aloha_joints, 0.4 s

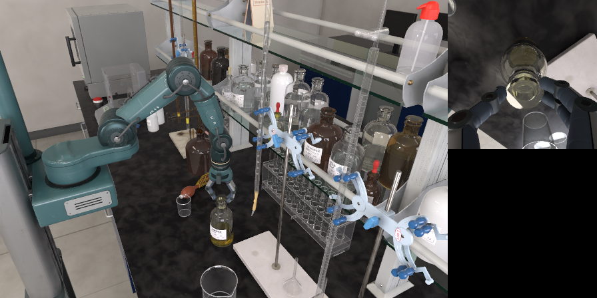R joints -1 13 46 116 0 18 22, 489 -61 197, 0 0 -100, 82 -57 0, 35, tips 0 -24 122, 10 24 123, -10 27 123. Torso joints 925. Camera 104 -886 917, 38 78 -50, 90 -44 -1
[-0.014, 0.234, 0.811, 2.025, -0.001, 0.306, 0.391, 0.33, 0.000, -0.024, 0.122, 0.010, 0.024, 0.123, -0.010, 0.027, 0.123, 0.925]

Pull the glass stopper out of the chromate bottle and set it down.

[-0.023, 0.247, 0.800, 2.024, -0.004, 0.319, 0.451, 0.19, 0.000, 0.001, 0.112, 0.010, 0.004, 0.117, -0.010, 0.004, 0.116, 0.925]
